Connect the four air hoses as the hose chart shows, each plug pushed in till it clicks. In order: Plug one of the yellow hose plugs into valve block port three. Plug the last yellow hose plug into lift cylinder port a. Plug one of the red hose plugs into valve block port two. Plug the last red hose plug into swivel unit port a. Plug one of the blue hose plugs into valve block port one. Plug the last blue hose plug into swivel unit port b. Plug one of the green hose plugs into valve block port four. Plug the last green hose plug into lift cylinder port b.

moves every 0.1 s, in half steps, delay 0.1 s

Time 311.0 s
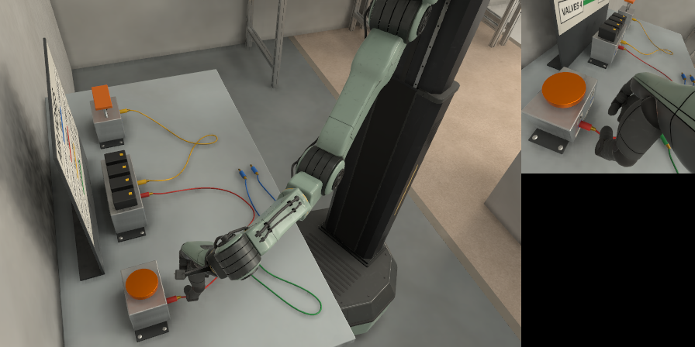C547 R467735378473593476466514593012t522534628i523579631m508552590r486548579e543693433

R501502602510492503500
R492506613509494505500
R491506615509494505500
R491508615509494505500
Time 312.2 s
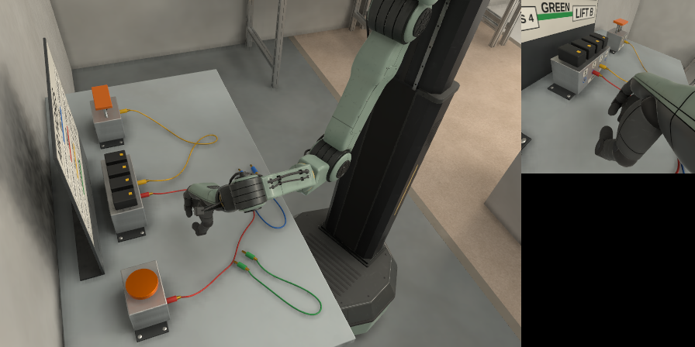C547 R465737422469594484455500590012t522534628i523579631m508552590r486548579e555715464

R500492500e500492500
R500478500e500478500
R500466500e500464500
R500456500e500458500
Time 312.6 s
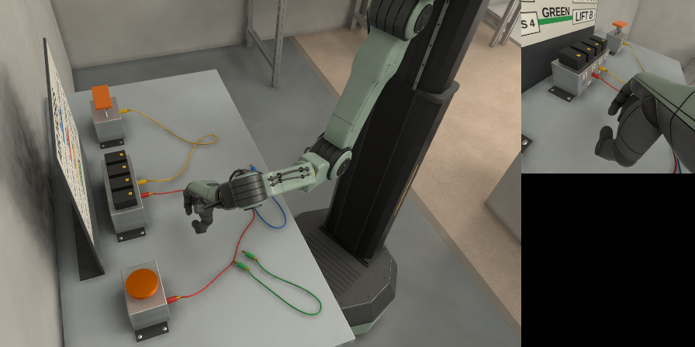C547 R465733422469594485456500590012t522534628i523579631m508552590r486548579e555712464

R500448500e497456496
R500448500e497458496
R500456500e498460499
R500460500e500460500
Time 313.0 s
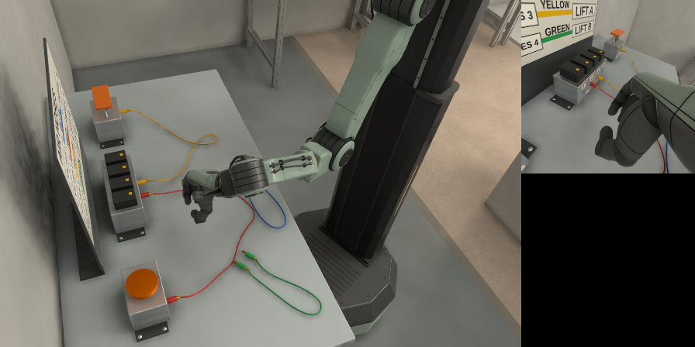C547 R465722422469594484456500590012t522534628i523579631m508552590r486548579e555703464

R500460500e500460500
R500464500e500460500
R500462500e500460500
R500460500e500460500
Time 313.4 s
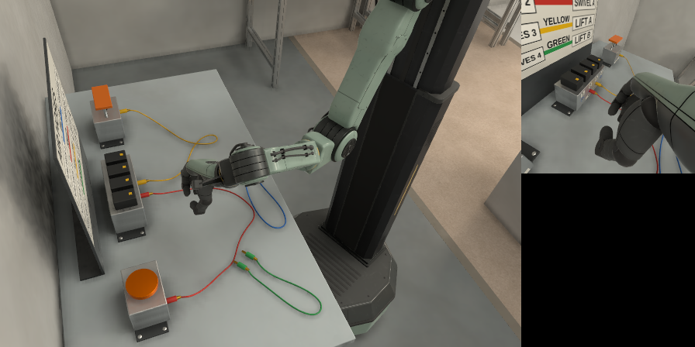C547 R465714422469594485456500590012t522534628i523579631m508552590r486548579e555694464

R500458500e500460500
R500460500e500460500
R500462500e500460500
R500464500e502460501
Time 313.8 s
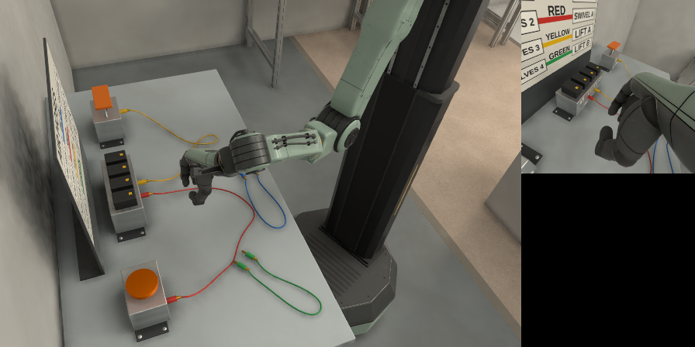C547 R465705422469594485456500590012t522534628i523579631m508552590r486548579e555685464

R500470500e504460502
R500482500e503472504
hold
hold
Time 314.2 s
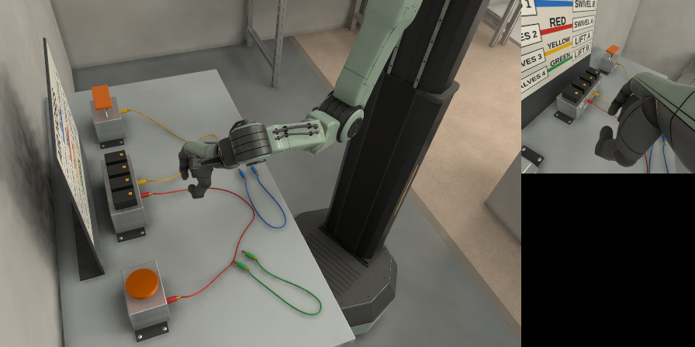C547 R465699422469594485455500590012t522534628i523579631m508552590r486548579e555677464

hold
hold
hold
B499500504
B496500511
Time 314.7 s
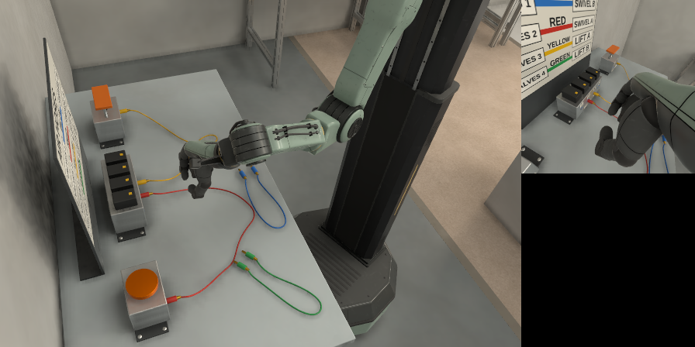C547 R465699422469594485456500590012t522534628i523579631m508552590r486548579e555677464

B492500520
B489500529
R504496500 B487500537
B484499545
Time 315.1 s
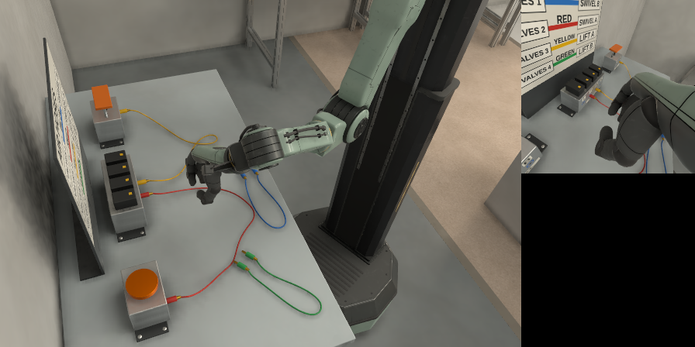C547 R472700417470594483451500587012t522534628i523579631m508552590r486548579e560677464

B481499551
R501500498 B480499555
B478499559
B477499563
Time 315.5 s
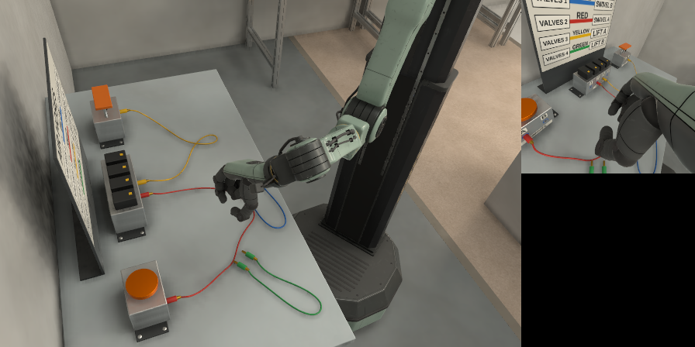C547 R493699405473594479438500578012t522534628i523579631m508552590r486548579e572677464

B476499564
B476498565
B477498564
B478499559
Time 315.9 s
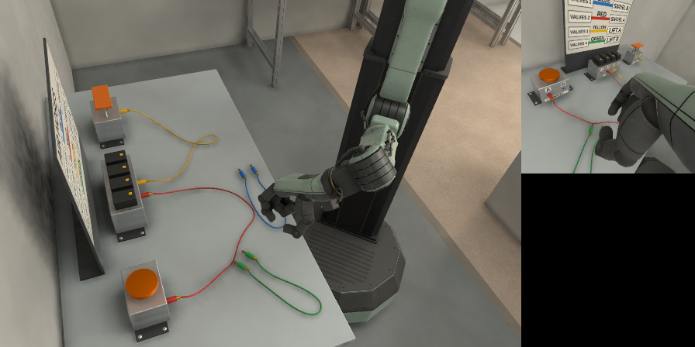C547 R522699394478594474424500565012t522534628i523579631m508552590r486548579e588677468

B479499555
B481499553
R499500502 B483499547
B485499539
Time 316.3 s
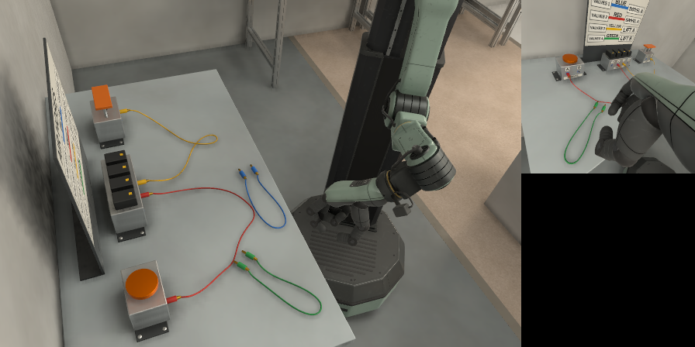C547 R550699390483594470413500550012t522534628i523579631m508552590r486548579e601677474

B488499531
B492499523
R496500498 B495500514
R496500498
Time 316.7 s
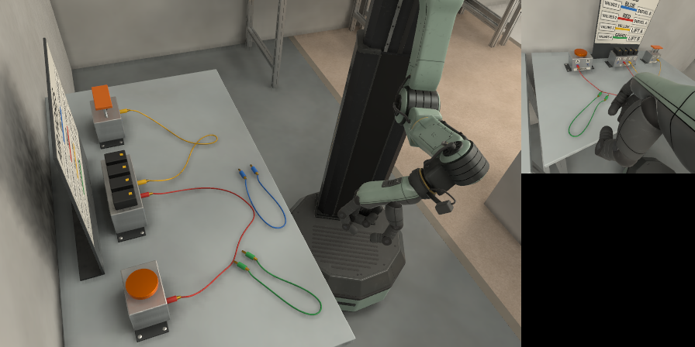C547 R565699390486594469409500541012t522534628i523579631m508552590r486548579e608677479

B504500500
B513500497
R499502497 B523499494
B531499492
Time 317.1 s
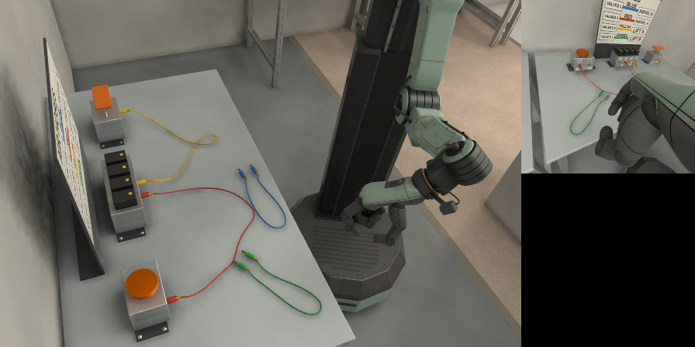C547 R566699388486594468409500541012t522534628i523579631m508552590r486548579e608677477

B538499492
B545499490
B551499487
B555499486
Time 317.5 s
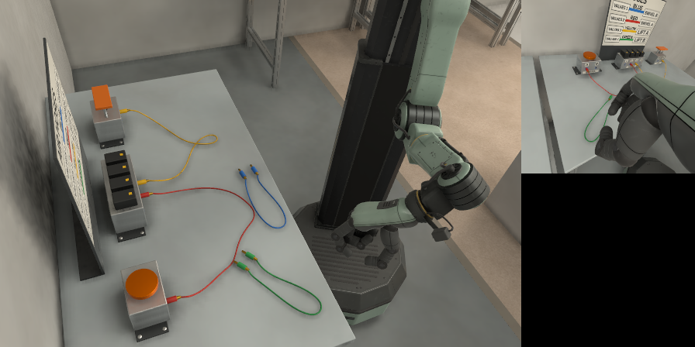C547 R558699373485594469410500544012t522534628i523579631m508552590r486548579e604677461

B559499484
B560499484
B560499484
B558499484
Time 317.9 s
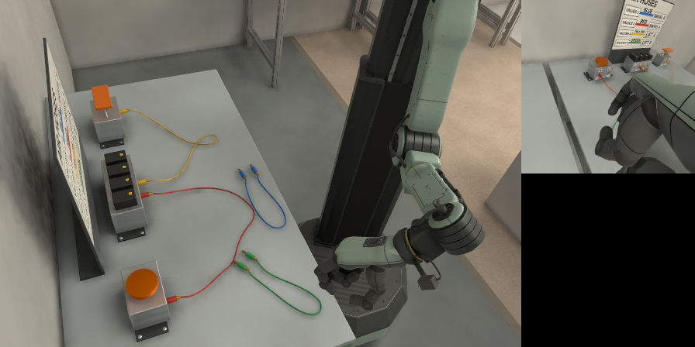C547 R547699350484594470412500548012t522534628i523579631m508552590r486548579e597677436

B556499484
B551499485
B546499487
B539499490
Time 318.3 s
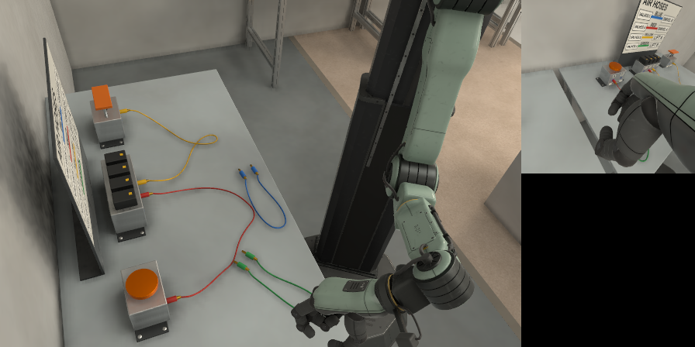C547 R535699329482594471415500553012t522534628i523579631m508552590r486548579e589677412

B531500492
B523500495
B514500496
hold
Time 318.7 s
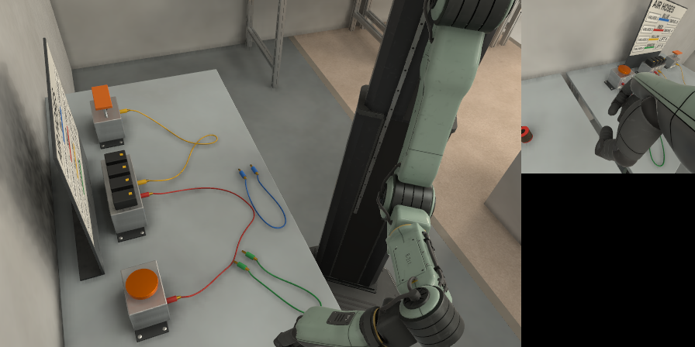C547 R527699317482594471416500555012t522534628i523579631m508552590r486548579e584677399

hold
hold
hold
hold
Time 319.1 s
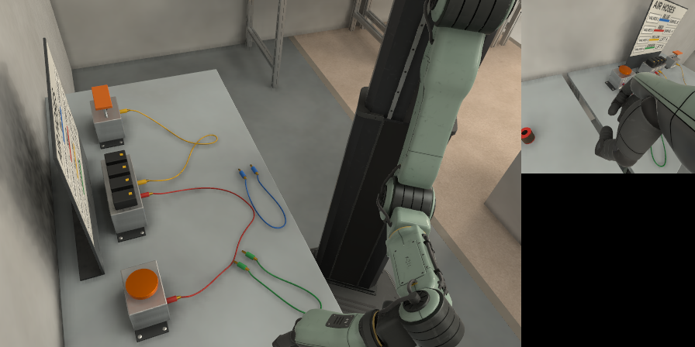C547 R527699316481594471416500555012t522534628i523579631m508552590r486548579e583677398

hold
hold
hold
hold
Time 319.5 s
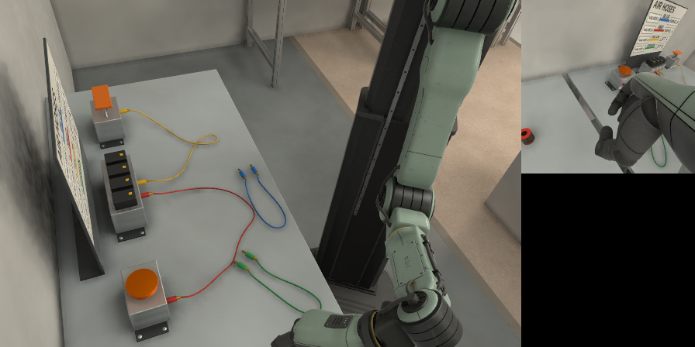C547 R527699316481594471416500555012t522534628i523579631m508552590r486548579e583677398

hold
R496506520
R494512546
R490520579502506501500
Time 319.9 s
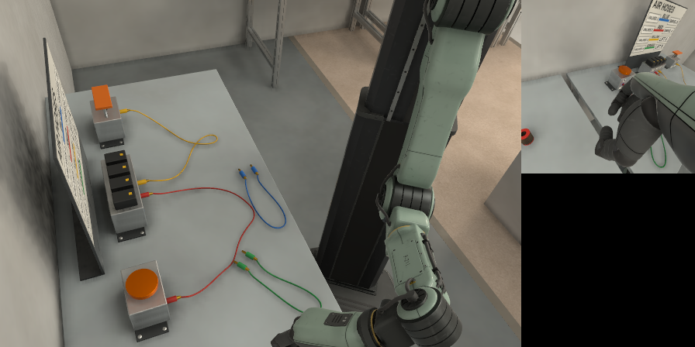C547 R526700318481594471417500555012t522534628i523579631m508552590r486548579e583678399

R488526604503514504500
R485532614503520504500
R485532614504522502500
R485532614504526502500
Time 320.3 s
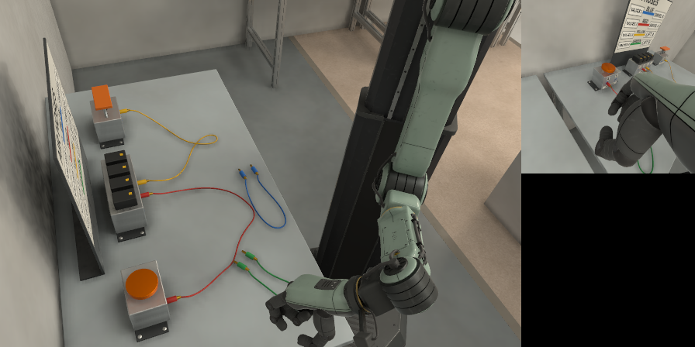C547 R523705339477594474422498562012t522534628i523579631m508552590r486548579e586683415

R485532614504530502500
R486532617504532502500
R486532617504536502500
R484532616504538502500
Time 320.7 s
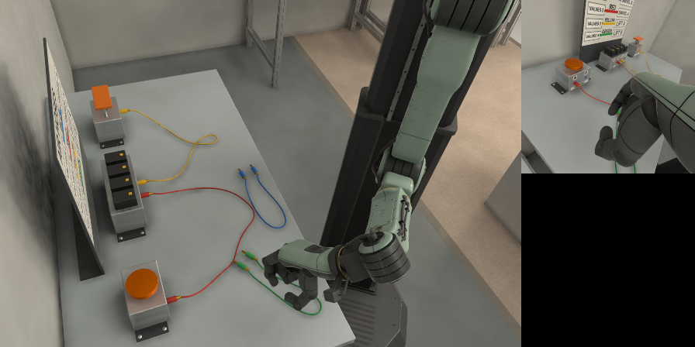C547 R519712365472594481437497577012t522534628i523579631m508552590r486548579e590685431

R483532613504536502500
R485530614506536501500
R485530614506538501500
R484532616504538500500
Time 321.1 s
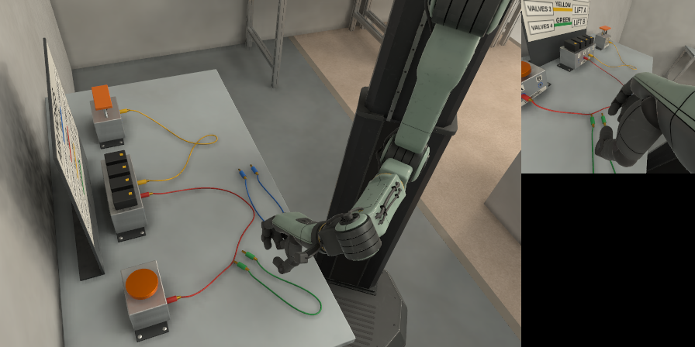C547 R515719391467594491460495592012t522534628i523579631m508552590r486548579e595686441

R482532615504538500500
R483532613506536501500
R483532613506536501500
R482532615506538501500
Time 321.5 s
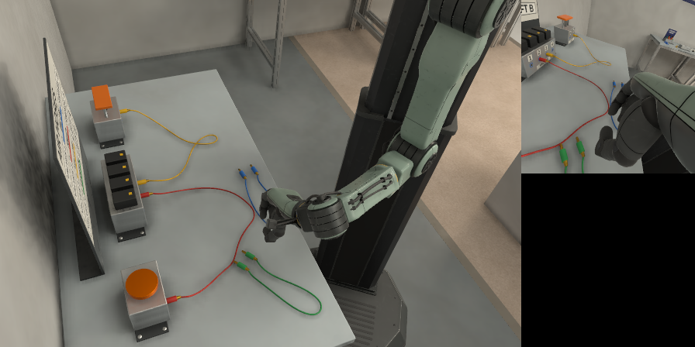C547 R511726417467594502487493599012t522534628i523579631m508552590r486548579e600685445

R482530615506538501500
R482530615504540500500
R481530614504544500500
R479532613506548501500
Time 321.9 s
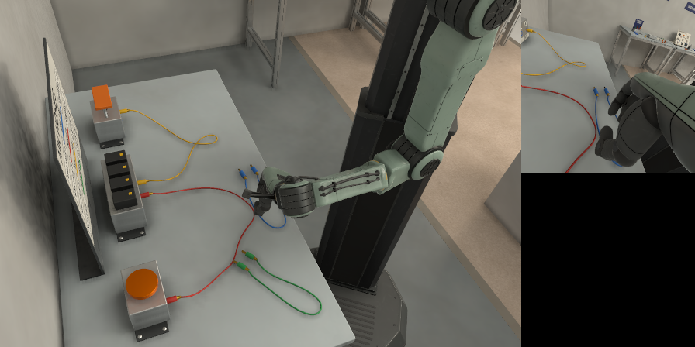C547 R507733443470594513515491598012t522534628i523579631m508552590r486548579e601685442

R479532609507550499500
R482530599505550498500
R483528584505550498500
R486520561504544497500
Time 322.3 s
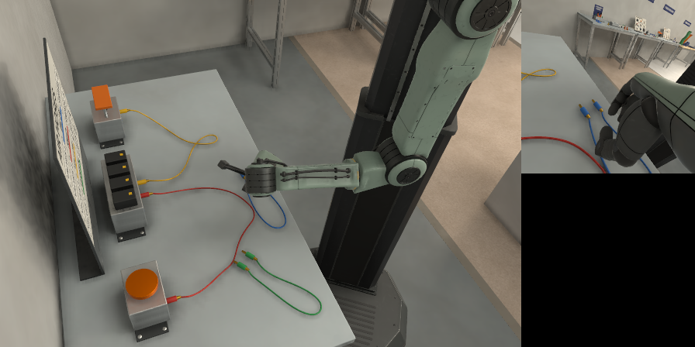C547 R503740467478594526550488586012t522534628i523579631m508552590r486548579e589686437

R490512540503534499500
R494506520503520499500
hold
hold
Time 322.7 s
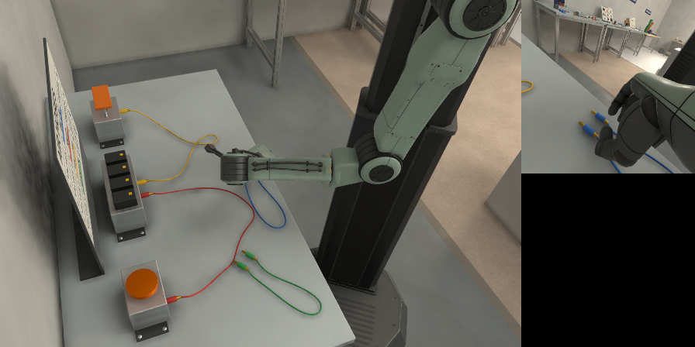C547 R501744477486594532570486570012t522534628i523579631m508552590r486548579e576684437

R494510503500498500500
R486522509
R482532513499496502500
R481536515
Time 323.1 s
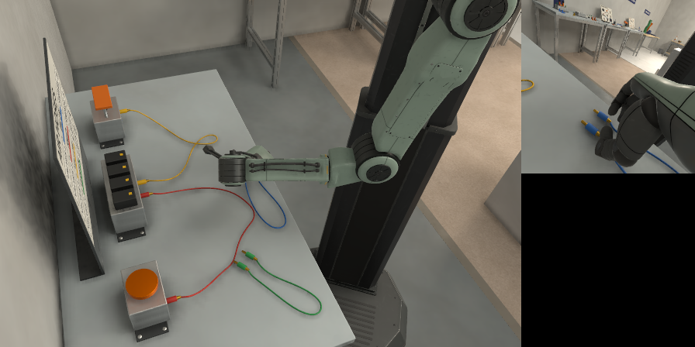C547 R500746478487594532569486571012t522534628i523579631m508552590r486548579e574684437

R487534511500498500500
R493526505t500501500i500498499
R496518503t500504500i501495500
R499512502i501495500
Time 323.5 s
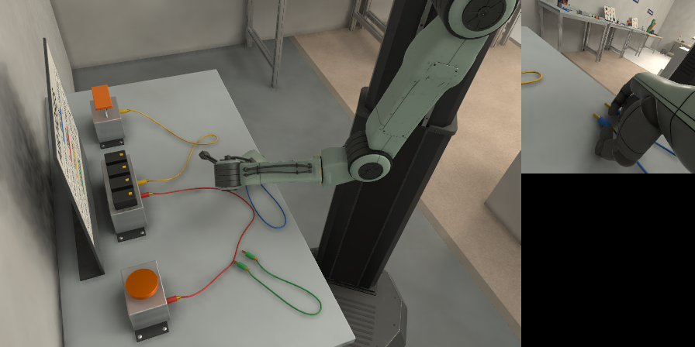C547 R497754481486594532568486572012t522534628i523579631m508552590r486548579e570683438

Ri501495500
Ri500495500
Rt500501500i500495500
Rt500502500i501495500
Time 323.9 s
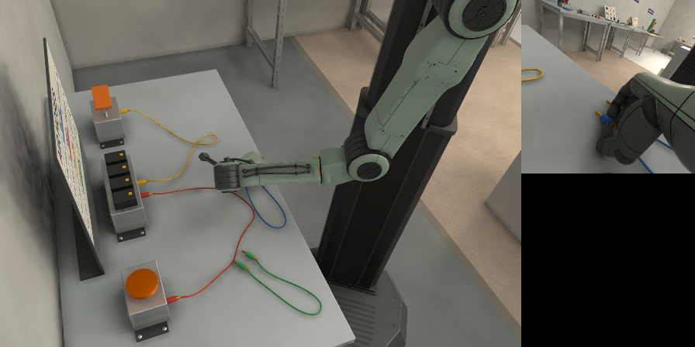C547 R497755481485594532568486572005t523538628i524573631m508552590r486548579e570683438

Rt500502501i501495500
R500502500t500500501i500500499
Rt500502499i500497498m500500499r500500499
Rt500506497i501493496m500500496r500500497
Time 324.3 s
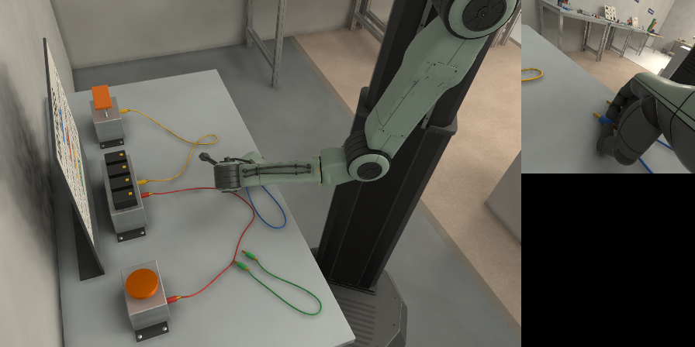C547 R497755481485594532568486572002t523540629i525569631m508552590r486548579e570683438

Rt501509495i502490495r500500496
R500500500m500500496
R500496500t501508497i501492496m500500496r500500497
R501492498t501505499i501495498r500500497
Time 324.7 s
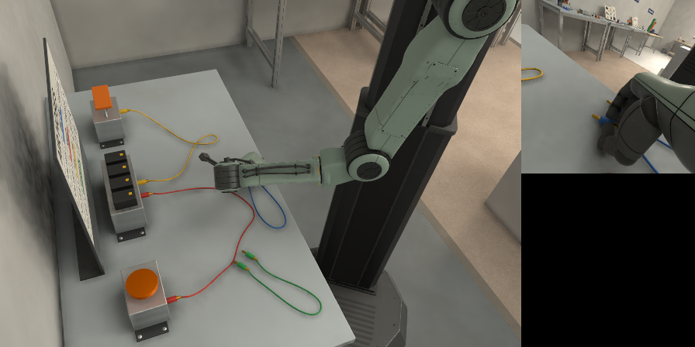C547 R497755481486594531568486572000t522541627i525567630m508553586r486548576e570683438

R501486498t501503500i501496499m500500496r500500497
R503478499m500500496r500501497
R504464497t501504499i500496498r500501497
R505456496t501505498i500495498m500500497r500501497
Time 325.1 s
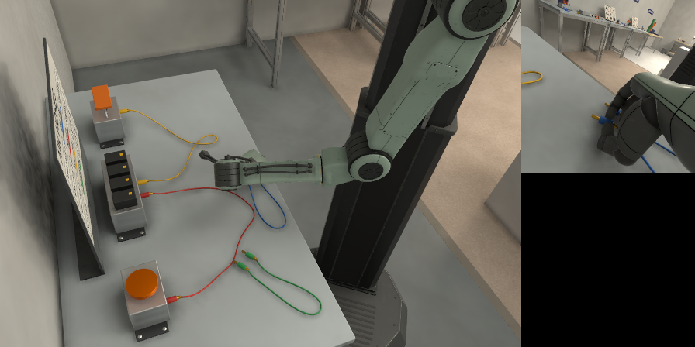C547 R497752481485594532568486572000t522541628i525567631m508553581r486549572e571683438

R502460496t501506498i500494498m500500497r500501497
R504472497t501507497i501493497m500501497
R503486499t501506498i501494497r500501498
Ri501495497r500502499
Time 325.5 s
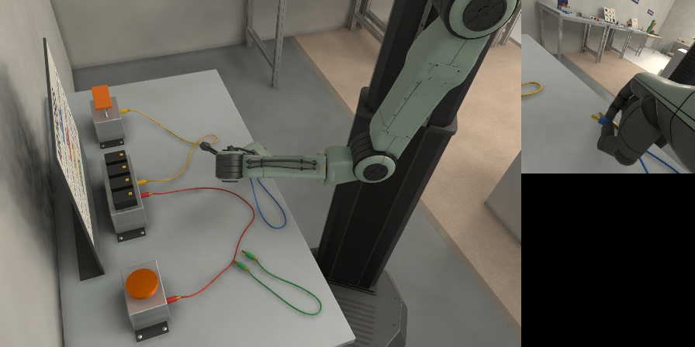C547 R498744480485594531568487572000t522541628i525567631m508553577r486550569e574684438

hold
hold
hold
hold
